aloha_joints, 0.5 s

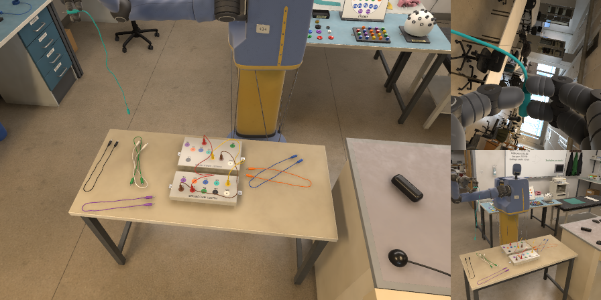R joints 134 101 -81 96 -70 33 71, 583 -754 780, 85 49 -21, 12 22 97, 1, tips 0 -14 159, 15 9 161, -15 12 161. Torso joints 730. Base. Camera 1591 -226 1249, -64 -1 -77, -1 100 0
[2.345, 1.755, -1.415, 1.667, -1.216, 0.568, 1.232, 0.01, 0.000, -0.014, 0.159, 0.015, 0.009, 0.161, -0.015, 0.012, 0.161, 0.730, 0.000, 0.000, 0.000]

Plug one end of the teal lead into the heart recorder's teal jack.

[2.350, 1.742, -1.403, 1.658, -1.225, 0.566, 1.234, 0.00, 0.000, 0.005, 0.147, 0.015, -0.006, 0.152, -0.015, -0.004, 0.152, 0.729, 0.000, 0.000, 0.000]
